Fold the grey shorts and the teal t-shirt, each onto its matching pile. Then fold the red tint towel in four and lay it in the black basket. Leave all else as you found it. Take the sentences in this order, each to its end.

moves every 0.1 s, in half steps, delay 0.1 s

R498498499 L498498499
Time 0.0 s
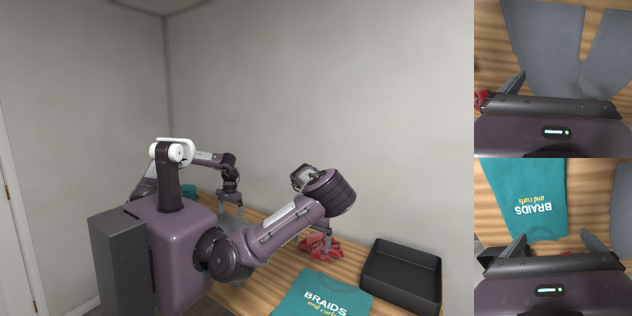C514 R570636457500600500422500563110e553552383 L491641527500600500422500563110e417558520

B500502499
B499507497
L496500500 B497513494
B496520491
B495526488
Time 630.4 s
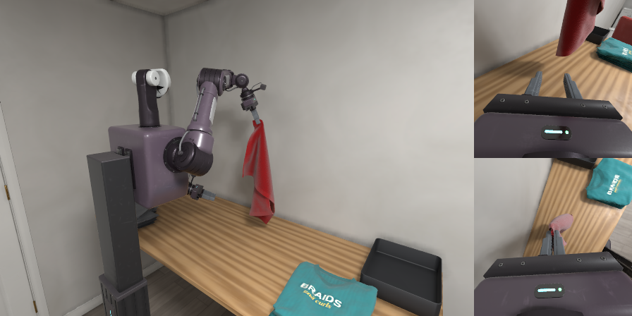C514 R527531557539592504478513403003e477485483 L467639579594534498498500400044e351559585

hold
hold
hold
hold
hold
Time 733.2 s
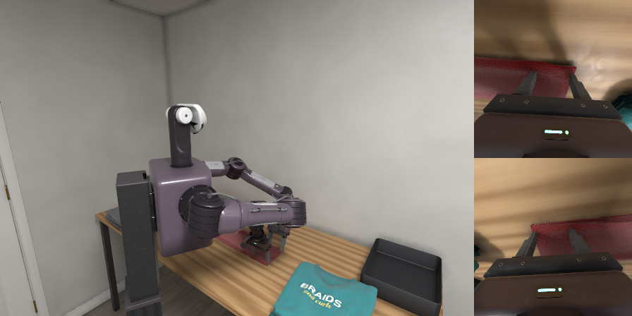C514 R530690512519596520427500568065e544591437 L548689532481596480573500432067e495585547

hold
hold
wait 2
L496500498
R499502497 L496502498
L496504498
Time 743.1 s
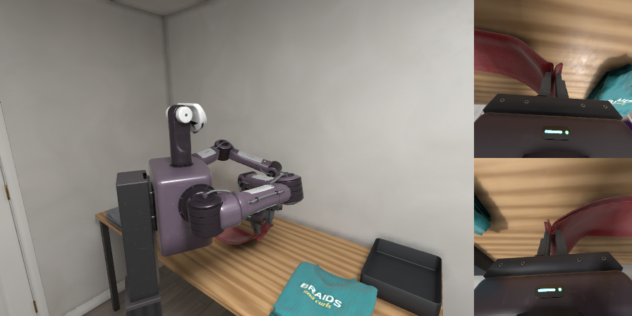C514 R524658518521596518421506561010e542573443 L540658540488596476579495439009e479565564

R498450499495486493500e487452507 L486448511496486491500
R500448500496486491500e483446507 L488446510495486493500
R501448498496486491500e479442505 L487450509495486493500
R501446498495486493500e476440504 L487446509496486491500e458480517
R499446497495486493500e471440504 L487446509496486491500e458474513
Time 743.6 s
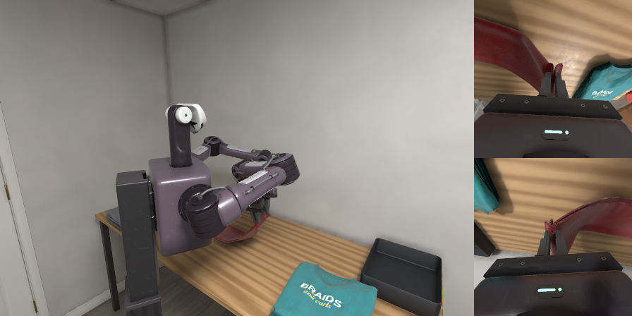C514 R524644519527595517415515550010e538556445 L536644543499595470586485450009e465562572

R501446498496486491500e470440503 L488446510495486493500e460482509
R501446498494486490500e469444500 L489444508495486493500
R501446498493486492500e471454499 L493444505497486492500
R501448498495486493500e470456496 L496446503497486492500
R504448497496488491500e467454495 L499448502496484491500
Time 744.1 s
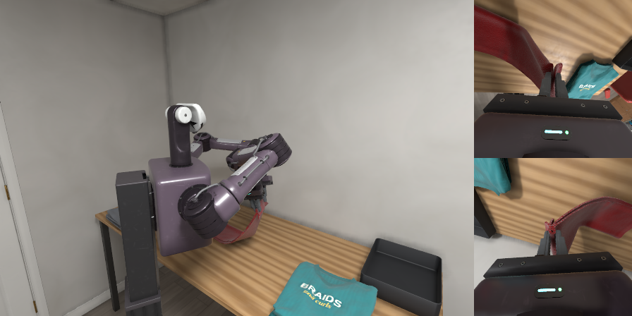C514 R525629520532593517410524537010e530540444 L534629546511594467590476463008e452557576

R505446498496486489500e470460494 L503446499496484489500
R507444499497484487500e478468491 L503446499498484486500
R511444496498484486500e481472488 L504444497498484486500
R513444496499484484500 L503444495498484486500
R516444495499484484500e477468484 L504442493498484486500
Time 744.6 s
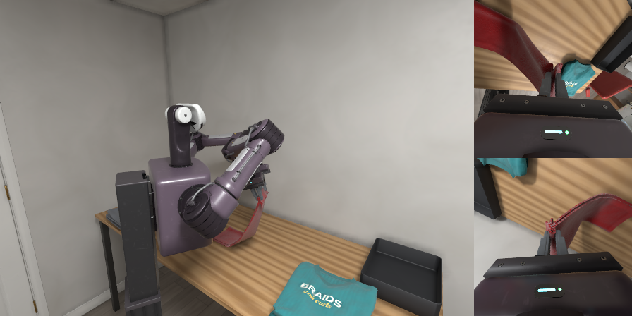C514 R527614520540589519410536523010e522529441 L534615546527590467591465477008e442557578

R518442496498484486500e465458480 L504442493498484486500
R519442494498486486500e469462478 L504444493496484485500
R520444492499484484500e480474477 L504444493497484483500
R521446488499484484500e486480475 L504444491499486484500
R524446487498484486500e488480474 L504446491498486486500
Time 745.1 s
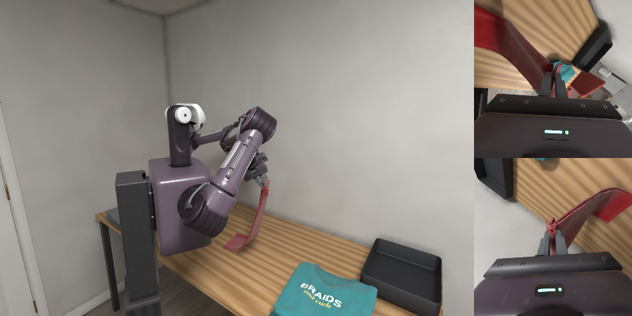C514 R533599519550583525413549509010e516519434 L536599545545585471587451491008e434557578

R524446487498484486500 L504448491498484486500
R522450487498484486500 L504450491498484486500
R521452486497484483500 L504450491496484485500
R521454486499486484500 L504452493496484485500
R521458484500488487500 L504456493500486487500
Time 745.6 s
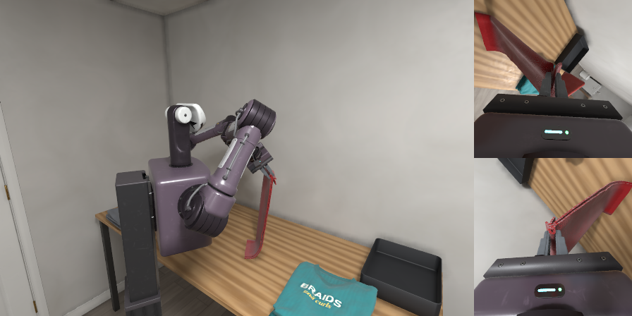C514 R539585517557576532421561495010e513514425 L537585543560577477580440505008e429557578

R522460482499490488500 L505460489502488487500
R525462477501492489500 L509462487501492489500
R525464472503494490500 L512462486503492490500
R528466471502494492500 L513466482503492490500
R530466468500494491500 L516466481503492490500
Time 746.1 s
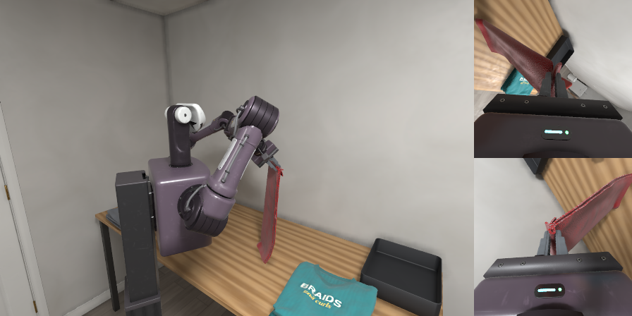C514 R546575513561569539428569489010e514512414 L540575540569570483572432511008e429555578

R530468466500494491500 L520466479502492492500e518474491
R534468463502496492500 L523468476502492492500
R537468462503496490500 L525468472503492490500
R538470461503496490500 L526470470504492491500
R540470460502496492500 L529470470504492491500
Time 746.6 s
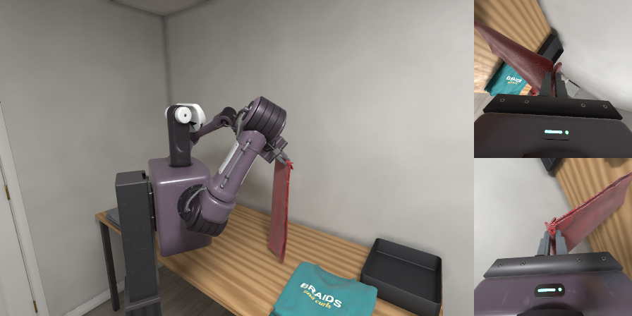C514 R555566506563563545435575486010e516512402 L547566532576564489565426514008e434549576

R540472460502494492500 L530470468503490490500
R540472460503494490500 L531472469502490492500
R538472459503496490500 L532472467502492492500
R538472459502496492500 L533470465503492490500e536466473
R540472460502494492500e522530455 L531472464504492491500
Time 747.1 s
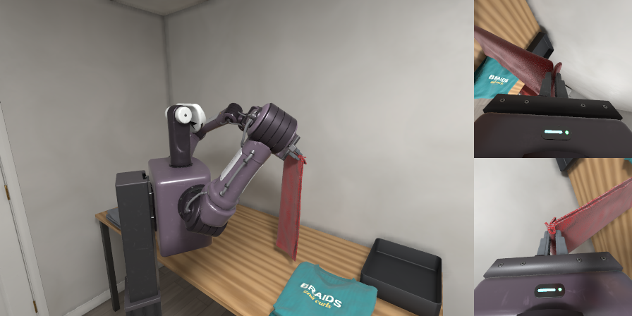C514 R565558497565557551443580484010e519516388 L556558523581558495558420517007e445541571

R540470460503494490500e524534456 L532472462504492491500
R540472460503494490500 L534472463503492490500
R539472462503494490500 L534472463503492490500
R537472462502494492500 L531470464503492490500
R536470464502494492500 L529470465503492490500
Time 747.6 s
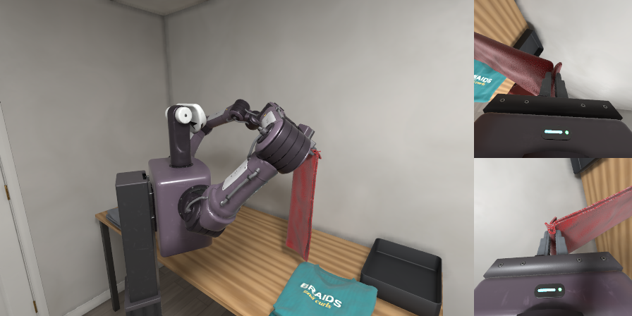C514 R577550487566550557451585482010e523523376 L566551513586552502550416519007e455532562

R534470468503494490500 L527472469503492490500
R526476475504496493500 L521476477502494492500
R518482482502498496500 L513482484503496495500
R506490492499498497500 L504490496
hold
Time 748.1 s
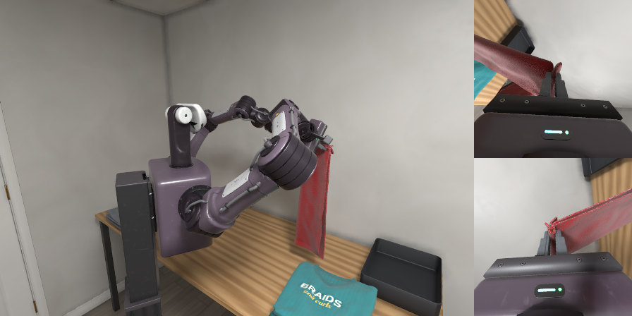C514 R585544480565545560457588481010e524529368 L573544505589546508544412519007e462527554

hold
hold
hold
hold
R498498499
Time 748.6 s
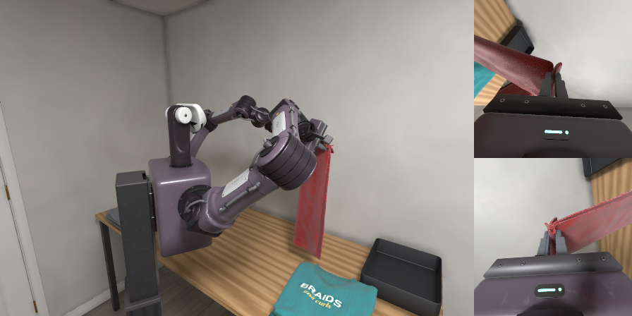C514 R584544481565545561457588480010e524529367 L573544505589546508544412519007e462527553

hold
hold
hold
hold
hold
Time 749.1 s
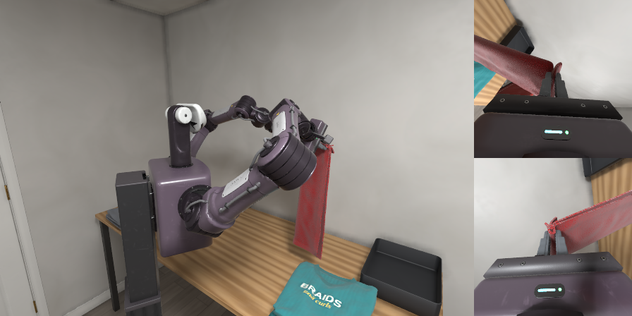C514 R585544481565545561457588480010e524529367 L573544505589546508544412519007e462527553

hold
hold
hold
hold
hold
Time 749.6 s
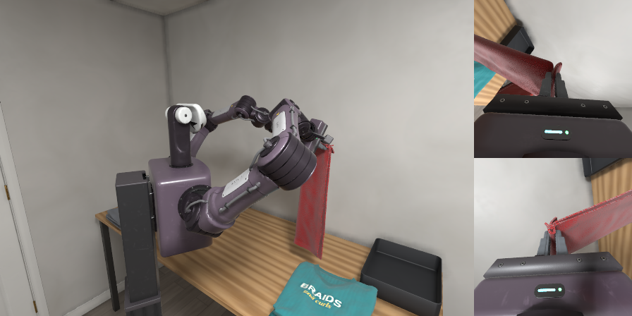C514 R585544481565545561457588480010e524529367 L573544505589546508544412519007e462527553

hold
hold
hold
hold
hold
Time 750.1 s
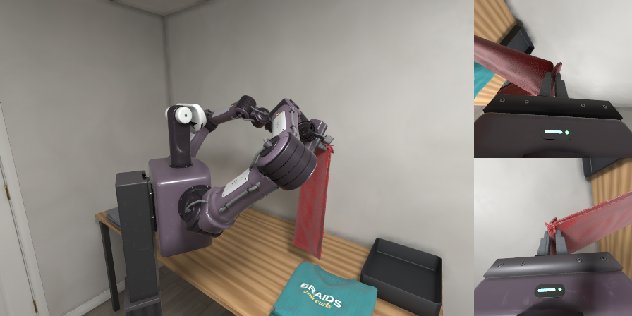C514 R585544481565545561457588480010e524529367 L573544505589546508544412519007e462527553

hold
hold
hold
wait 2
B501497502
B502491505
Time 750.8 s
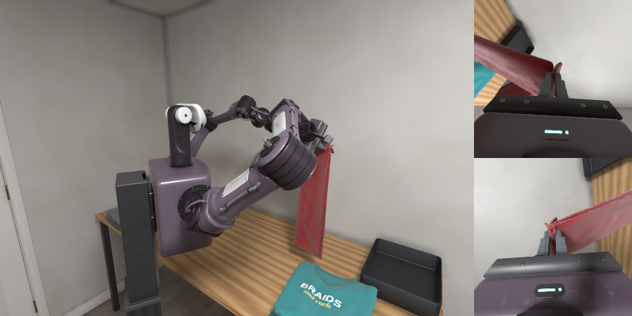C514 R585544481565545561457588480010e524529367 L573544505589546508544412519007e462527553

B504483510
B507475514
B509468519
B511462522
B513456526
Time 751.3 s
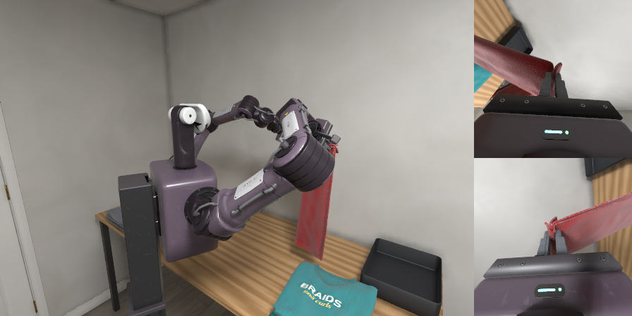C514 R589544479563545563458588478010e535529363 L577544503588545511543412521007e465527546

B514451529
B515448531
B516445532
B517442534
B517441535
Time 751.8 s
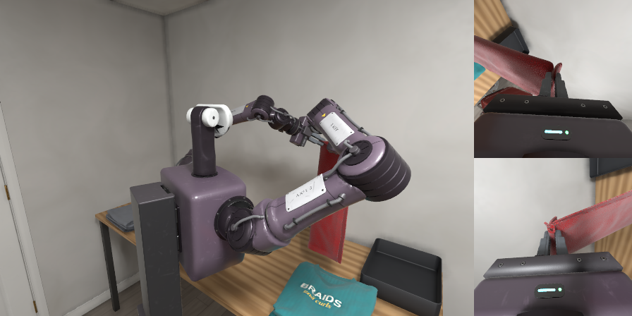C514 R604544474555545570461588474010e563529353 L589544497586546521540412526007e473527526

B517440536
B517441535
B517443534
B516446532
B515449531
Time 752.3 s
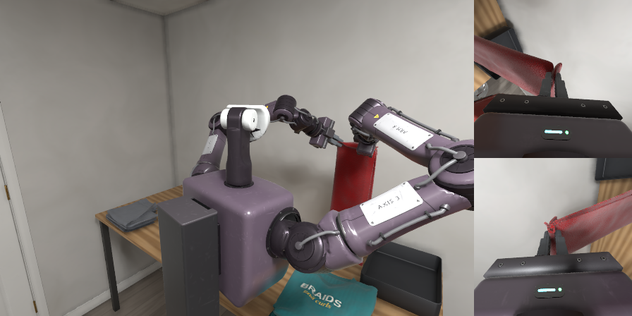C514 R623544470545545577465588469010e598529345 L605544490583546533536412531007e485527505

B514453528
B512458525
B510464521
L492500503 B508471517
B506478513
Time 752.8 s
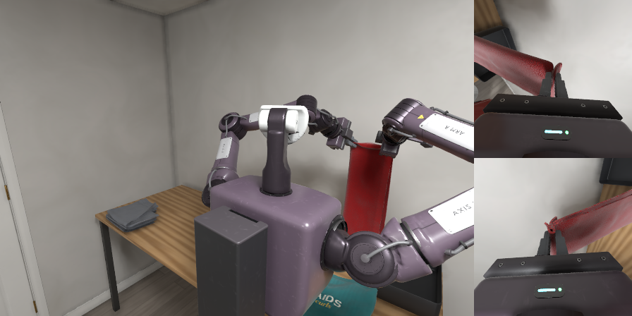C514 R637544470537545581468588465010e625529342 L617544488579546541533412534007e496527490

B504485509
B502492505
hold
hold
hold
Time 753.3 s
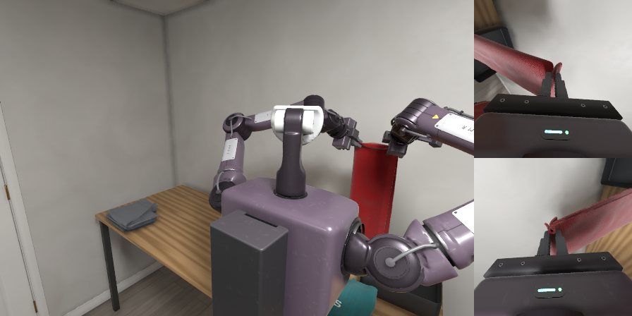C514 R641544470534545582469588464010e633529342 L620544488577546544532412535007e499527485

hold
hold
R499498497500500500500 L499498497500500500500
hold
hold
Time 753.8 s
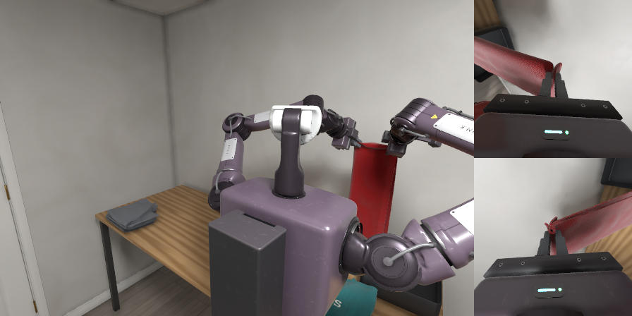C514 R641544470534545582469588464010e633529342 L620544487578545544532412535007e499527485

L495500502
hold
R498500499
hold
hold
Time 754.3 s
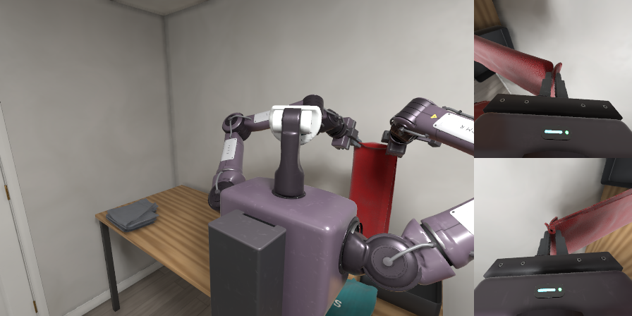C514 R640544470534545582469588464010e633529342 L620544488578546544532412535007e499527485

hold
hold
hold
hold
hold
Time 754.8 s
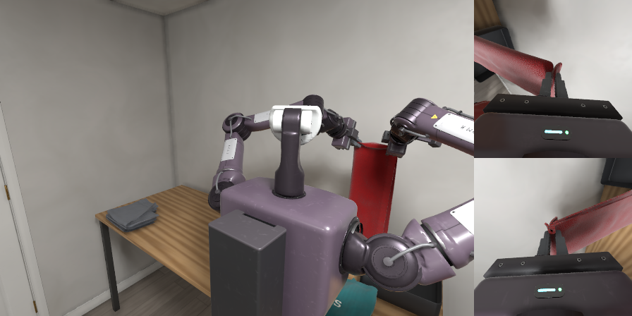C514 R641544470534545582469588464010e633529342 L620544488578546544532412535007e499527485

hold
hold
hold
hold
hold
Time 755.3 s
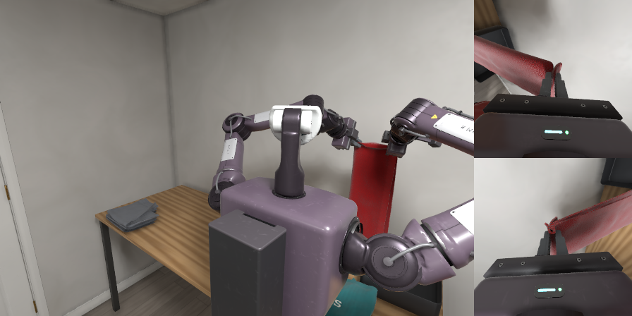C514 R641544470534545582469588464010e633529342 L620544488578546544532412535007e499527485

hold
hold
hold
hold
hold
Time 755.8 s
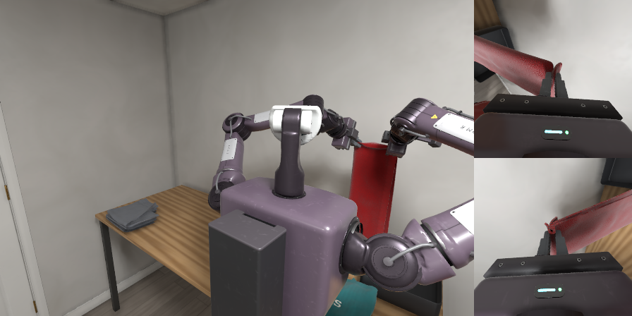C514 R641544470534545582469588464010e633529342 L620544488578546544532412535007e499527485

hold
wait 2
R503498495 L502498496
R509498491 L509500491
R515500487 L516500486
R520500483500498500500 L520500483501498498500
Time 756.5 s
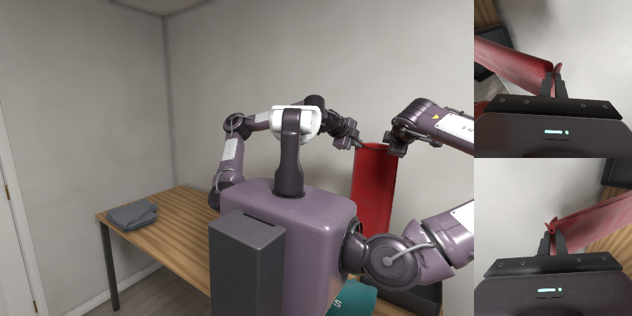C514 R642544469534545582469588464010e633530341 L621544487578546544532412535007e501527485

R522500482 L522500482
R522500482 L523502480
R521500484500498500500 L522502482498498499500
R519500485 L521500484
R519502485 L521500484501498498500
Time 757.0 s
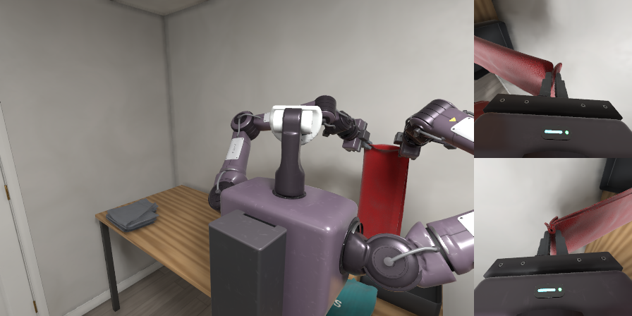C514 R649545465533545583469588464010e635534337 L628545482577545545531412536007e508525482

R521502484500498500500 L520500483501498498500
R521500484 L521498481
R521498484e502510487 L522498482
R521500486e502508487 L521500484499498497500
R522498487501498498500e504512488 L521500484
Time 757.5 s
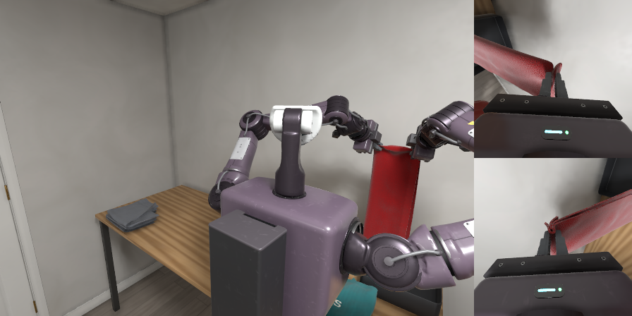C514 R656545461532545583470588464010e637538333 L635545478577545546531412536007e516524477

R523498485 L521500484500498500500
R524498483 L524500483e529496474
R522500482500498500500e513524497 L522500482
R520502483 L520500483499498497500
R519504485 L517502484
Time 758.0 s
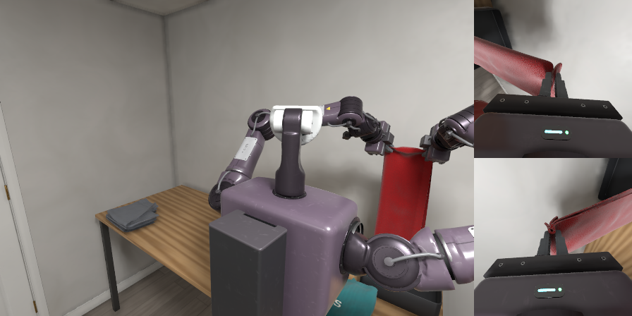C514 R663546457531545584470588464010e638543329 L642546474576545546530412536007e523523471

R516504486 L515504483
R513510484 L513510484
R513518482 L513518484
R513520482 L513520484
R513518484 L513518484
